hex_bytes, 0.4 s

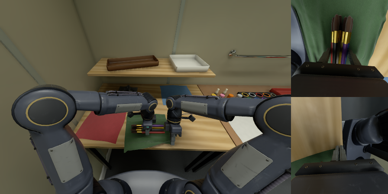R 143 530 223, 0 88 -47, 0 -47 -88, 2. L 10 531 307, 0 100 0, 1 0 100, 57. Base. Head 0 42. Camera 549, 0 67 74, 100 0 0

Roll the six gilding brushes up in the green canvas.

800800800800800800F5D80080A7FC80480276A804800800800800800
